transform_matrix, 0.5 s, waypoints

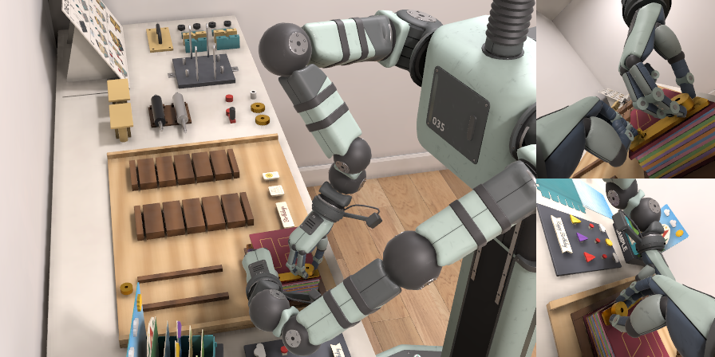R 365 -72 84, -1 0 -100, 99 17 0, 17, tips 12 25 104, 20 53 105, 5 56 105, -8 36 47. L 436 -112 75, -34 -50 -80, 7 83 -55, 0, tips 18 -37 68, 15 -34 102, 5 -36 63, -8 -34 56. Base. Camera 905 812 1087, -36 -71 -60, -89 45 1
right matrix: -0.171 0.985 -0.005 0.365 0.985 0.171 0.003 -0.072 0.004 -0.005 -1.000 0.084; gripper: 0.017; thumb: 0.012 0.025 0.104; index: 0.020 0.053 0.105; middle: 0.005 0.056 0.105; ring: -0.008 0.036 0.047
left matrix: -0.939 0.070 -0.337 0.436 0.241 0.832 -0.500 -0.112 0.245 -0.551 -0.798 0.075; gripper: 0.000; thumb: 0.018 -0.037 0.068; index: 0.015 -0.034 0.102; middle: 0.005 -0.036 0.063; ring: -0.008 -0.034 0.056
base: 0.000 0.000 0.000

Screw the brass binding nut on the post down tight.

right matrix: 0.576 0.817 0.004 0.367 0.817 -0.576 -0.002 -0.073 0.000 0.005 -1.000 0.083; gripper: 0.002; thumb: 0.014 0.046 0.097; index: 0.019 0.044 0.102; middle: 0.005 0.046 0.101; ring: -0.008 0.035 0.048
left matrix: -0.938 0.067 -0.340 0.434 0.239 0.835 -0.495 -0.112 0.251 -0.545 -0.800 0.070; thumb: 0.019 -0.037 0.068; index: 0.014 -0.033 0.101
